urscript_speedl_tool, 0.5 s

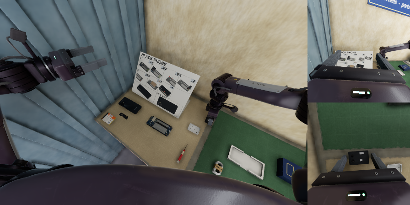R 376 634 330, 20 97 -14, -54 -1 -84, 77. L -198 210 351, 78 7 63, 63 -7 -77, 110. Base. Head 5 54. Camera 1513, 0 81 58, 100 0 0

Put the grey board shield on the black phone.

speedl(in_tool([-0.005, -0.001, 0.024, 0.00, 0.00, 0.01]), a=5) # right
rq_move(77) # right
speedl(in_tool([0.000, 0.000, -0.001, 0.00, 0.00, 0.00]), a=5) # left
rq_move(0) # left
set_base([0.000, 0.000, 0.000])
set_head([0.00, 0.00])
